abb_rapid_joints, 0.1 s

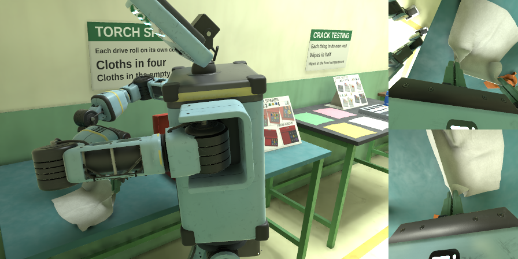R joints 95 47 -104 100 -86 72 -82, 429 -227 99, -9 12 -99, 72 69 1, 2. L joints 89 6 -101 110 -112 71 165, 302 -87 100, 10 -21 -97, 83 -52 20, 2. Torso joints 518. Base. Camera 36 883 665, 0 -95 -32, -100 -1 4
T_ROB_R: MoveAbsJ [94.6,46.7,-104.1,100.4,-86.2,72.3,-81.6], vmax, fine, tool0;
T_ROB_R: g_MoveTo 1.9;
T_ROB_L: MoveAbsJ [88.9,6.0,-101.3,109.8,-111.8,71.3,165.2], vmax, fine, tool0;
T_ROB_L: g_MoveTo 2.4;
Set_torso [517.5];
Set_base [0.0,0.0,0.0];

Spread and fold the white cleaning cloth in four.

T_ROB_R: MoveAbsJ [93.0,48.0,-105.1,101.7,-88.8,70.6,-81.1], vmax, fine, tool0;
T_ROB_R: g_MoveTo 0.0;
T_ROB_L: MoveAbsJ [86.9,4.4,-103.0,109.0,-114.5,70.8,166.1], vmax, fine, tool0;
T_ROB_L: g_MoveTo 0.0;
Set_base [0.1,0.0,0.0];
